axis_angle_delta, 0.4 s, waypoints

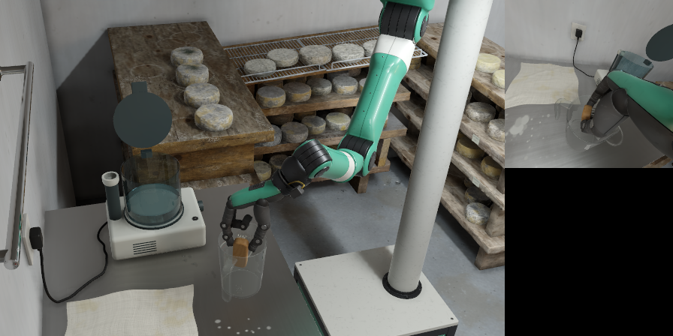R 671 422 1058, 19 20 -96, 85 -52 6, 19, tips 21 29 153, 23 83 155, 9 54 89. Camera 955 1423 1966, -24 -80 -56, -96 27 3

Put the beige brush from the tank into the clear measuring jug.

position: -0.2 -0.2 -3.2; rotation: 0.30 -0.93 -0.22 0.1; gripper: 1.5; thumb: 0.0 0.2 0.0; index: 0.0 -0.3 -0.1; middle: 0.0 0.0 0.0
